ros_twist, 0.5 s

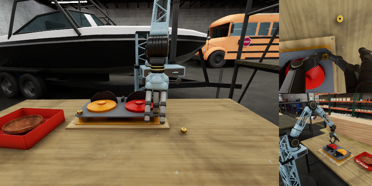R 681 -122 64, 1 0 -100, 96 -28 0, 17, tips 0 -22 175, 30 108 169, 0 19 177, -30 109 169. Base. Camera 1264 -262 341, -95 10 -31, 11 99 -1

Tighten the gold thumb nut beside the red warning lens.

twist: {linear: {x: 0.000, y: 0.000, z: 0.000}, angular: {x: 0.00, y: 0.00, z: -0.50}}
gripper: {position: 0.002}
thumb: {thumb_x: 0.000, thumb_y: 0.000, thumb_z: 0.000}
index: {index_x: 0.000, index_y: -0.017, index_z: 0.008}
middle: {middle_x: 0.000, middle_y: 0.000, middle_z: 0.000}
ring: {ring_x: 0.000, ring_y: -0.021, ring_z: 0.010}
cmd_vel: {linear: {x: 0.000, y: 0.000}, angular: {z: 0.000}}
